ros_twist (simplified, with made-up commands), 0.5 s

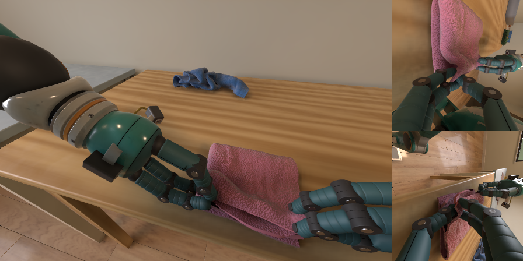R 280 -94 47, 2 82 -58, -1 58 82, 0, tips 0 -8 147, 12 8 148, -12 7 147. L 282 34 50, -1 -82 -57, 0 -57 82, 0, tips 0 6 146, 12 -9 148, -12 -2 146. Base. Head 14 39. Camera 191 21 231, 75 19 -63, 25 -97 0

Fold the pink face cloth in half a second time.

right_twist: {linear: {x: -0.003, y: 0.001, z: -0.007}, angular: {x: 0.00, y: 0.00, z: 0.00}}
right_gripper: {position: 0.000}
right_thumb: {thumb_x: 0.000, thumb_y: -0.013, thumb_z: 0.003}
right_index: {index_x: 0.000, index_y: 0.011, index_z: 0.002}
right_middle: {middle_x: 0.000, middle_y: 0.011, middle_z: 0.003}
left_twist: {linear: {x: 0.000, y: 0.001, z: -0.010}, angular: {x: 0.00, y: 0.00, z: 0.00}}
left_gripper: {position: 0.000}
left_thumb: {thumb_x: 0.000, thumb_y: 0.000, thumb_z: 0.000}
left_index: {index_x: 0.000, index_y: 0.000, index_z: 0.000}
left_middle: {middle_x: 0.000, middle_y: 0.000, middle_z: 0.000}
cmd_vel: {linear: {x: 0.000, y: 0.000}, angular: {z: 0.000}}
head: {pan: 0.00, tilt: 0.00}
